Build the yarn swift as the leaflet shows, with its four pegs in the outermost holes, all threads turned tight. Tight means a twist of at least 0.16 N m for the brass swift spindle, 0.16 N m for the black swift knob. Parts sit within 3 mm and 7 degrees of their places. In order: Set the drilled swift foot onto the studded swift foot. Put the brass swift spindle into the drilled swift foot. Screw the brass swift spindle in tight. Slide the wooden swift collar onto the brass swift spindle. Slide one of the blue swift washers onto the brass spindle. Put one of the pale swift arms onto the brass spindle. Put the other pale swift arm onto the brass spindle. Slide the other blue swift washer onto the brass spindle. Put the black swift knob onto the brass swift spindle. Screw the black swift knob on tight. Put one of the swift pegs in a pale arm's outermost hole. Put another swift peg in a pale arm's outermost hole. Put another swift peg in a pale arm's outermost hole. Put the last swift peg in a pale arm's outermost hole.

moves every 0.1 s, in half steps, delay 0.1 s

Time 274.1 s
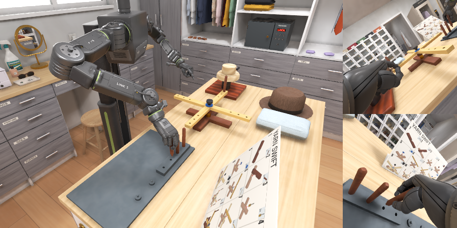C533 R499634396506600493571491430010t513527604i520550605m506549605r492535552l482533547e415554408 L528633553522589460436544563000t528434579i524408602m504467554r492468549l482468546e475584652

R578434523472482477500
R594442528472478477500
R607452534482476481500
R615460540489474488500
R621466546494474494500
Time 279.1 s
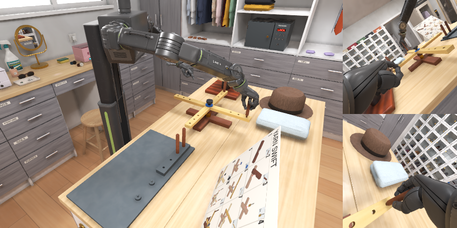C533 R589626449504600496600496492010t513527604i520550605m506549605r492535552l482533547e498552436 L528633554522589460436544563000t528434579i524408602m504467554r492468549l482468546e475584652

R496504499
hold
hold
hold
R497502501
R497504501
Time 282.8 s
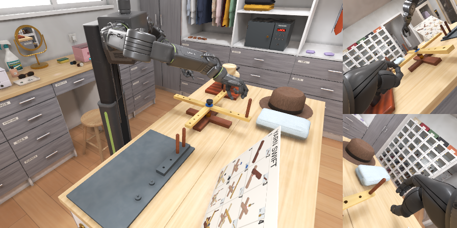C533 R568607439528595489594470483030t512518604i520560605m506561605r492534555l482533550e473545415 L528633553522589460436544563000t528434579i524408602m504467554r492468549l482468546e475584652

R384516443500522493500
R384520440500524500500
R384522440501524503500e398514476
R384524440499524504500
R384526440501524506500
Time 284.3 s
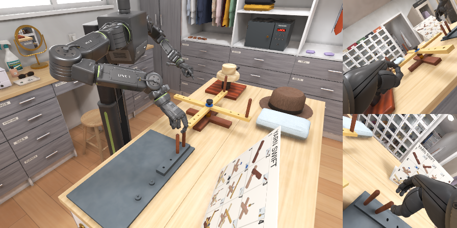C533 R505623406506600496581493442030t512518604i520560605m506561605r492534555l482533550e413556408 L528633553522589460436544563000t528434579i524408602m504467554r492468549l482468546e475584652

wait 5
R498498503
hold
hold
R499498502
hold
hold
R498514499
R498534499
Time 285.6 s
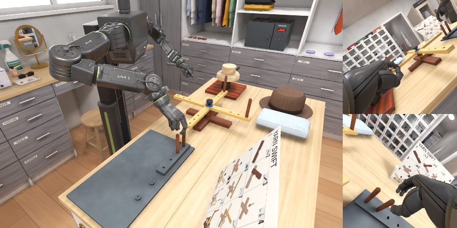C533 R504624406505600496581494442030t512518604i520560605m506561605r492534555l482533550e413556408 L528633553522589460436544563000t528434579i524408602m504467554r492468549l482468546e475584652

R498554499
R499564502
R499568502
R498566503
R498556503
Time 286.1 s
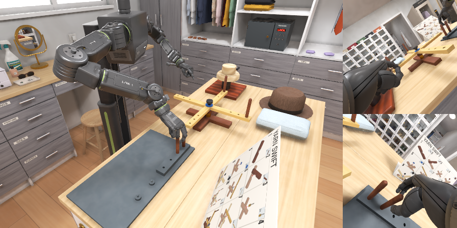C533 R504635406505600496581494442030t512518604i520560605m506561605r492534555l482533550e419556407 L528633553522589460436544563000t528434579i524408602m504467554r492468549l482468546e475584652

R498542503
R497524501
hold
hold
R499498502
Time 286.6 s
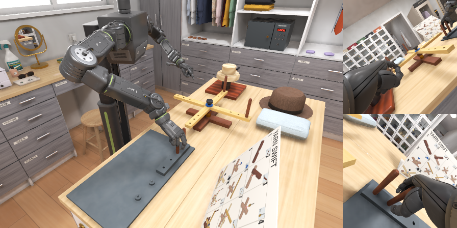C533 R504644406505600496581494442030t512518604i520560605m506561605r492534555l482533550e425556406 L528633553522589460436544563000t528434579i524408602m504467554r492468549l482468546e475584652

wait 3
Rt500506500i500495500m500494500
Rt500511500i500489500m500488500
Rt500507500i500493500m500493500
Rt501504499i500498500m499498499r500500499l500500499
Rt500501500i500498500m499497500r499500500l501500500
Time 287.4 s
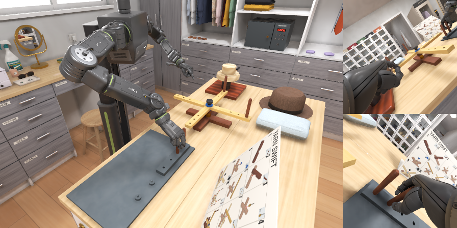C533 R504644406505600496581494442014t512526605i520552605m506552606r492534555l482533550e425556406 L528633553522589460436544563000t528434579i524408602m504467554r492468549l482468546e475584652

Ri500499500m500499500
Rt500502499i500498499m500497499r500500499l500500499
Rt500501500i500498500m500498500r500500501l500500501
Rt500502500i500499500m500498500l500500501
Rt500503500i500498500m500498500r500500499l500500499
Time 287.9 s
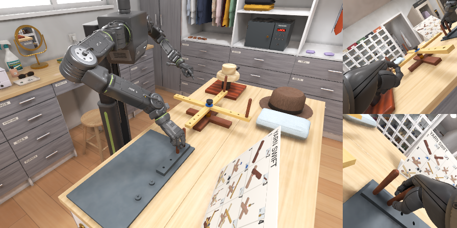C533 R504644406505600496581494442011t513527604i520551605m505551605r492534555l482533549e425556406 L528633553522589460436544563000t528434579i524408602m504467554r492468549l482468546e475584652

R499492502t500504499m500498499
R499482502t500504499r500500497
R499472502t500504499i499498500m500498499l500500498
R497464501r500501498
R498450503500496500500
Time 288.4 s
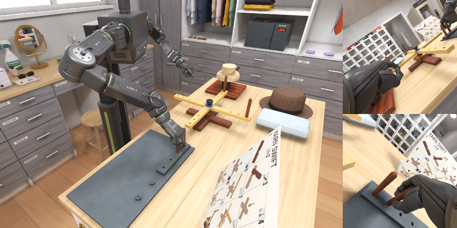C533 R504642406505600496581494442010t513528604i520551605m505550605r492534553l482533549e423556406 L528633553522589460436544563000t528434579i524408602m504467554r492468549l482468546e475584652

R497436508500492500500
R499418516500484500500
R500406526500472500500
R499404538500462500500
R500410548500456500500
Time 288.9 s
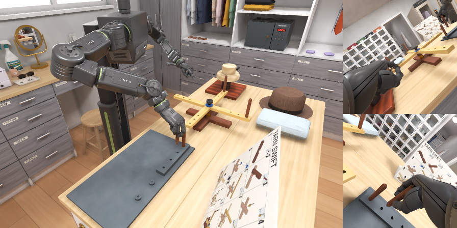C533 R504628408505600497586494449010t513528604i520550606m505550605r492535552l482533547e414555408 L528633553522589460436544563000t528434579i524408602m504467554r492468549l482468546e475584652

R500422555500454500500
R501432560500454500500
R501442568501454498500
R502448573501452498500
R502456578500452500500
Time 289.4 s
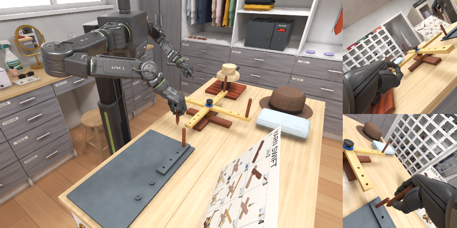C533 R505611420506600498598494480010t513528604i520550606m505550605r492535552l482533547e408553410 L528633553522589460436544563000t528434579i524408602m504467554r492468549l482468546e475584652

R501462582500452500500
R502470585500454500500
R502476588502454501500
R501482589502454501500
R503486590502452501500
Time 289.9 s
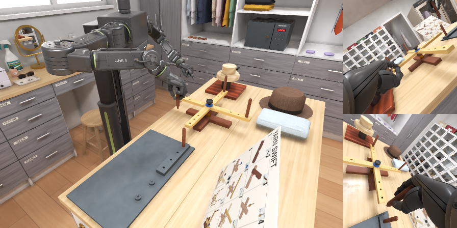C533 R506603437506600500599494515010t513528604i520550606m505550605r492535552l482533547e410552409 L528633553522589460436544563000t528434579i524408602m504467554r492468549l482468546e475584652

R503490590501452498500
R503494590501454498500
R503500590501454498500
R500504591500454500500
R500508591502454501500
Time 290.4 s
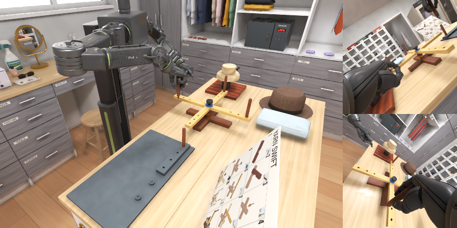C533 R507601457506600503587494549010t513528604i520550606m505550605r492535552l482533547e421552406 L528633553522589460436544563000t528434579i524408602m504467554r492468549l482468546e475584652

R501510589500454500500
R501512589500454500500
R502516588500452500500e594506499
R502520588503452499500e598502507
R502522588503454499500e601504514
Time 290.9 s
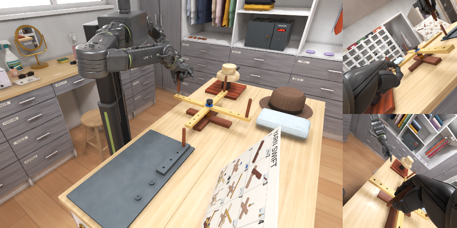C533 R508604476504600504565494576010t513528604i520550606m505550605r492535552l482533547e439554405 L528633553522589460436544563000t528434579i524408602m504467554r492468549l482468546e475584652

R502526588501454498500e601514518
R502530588500454500500e607516527
R502538592500456500500
R501548597500462500500
R501552587501472498500
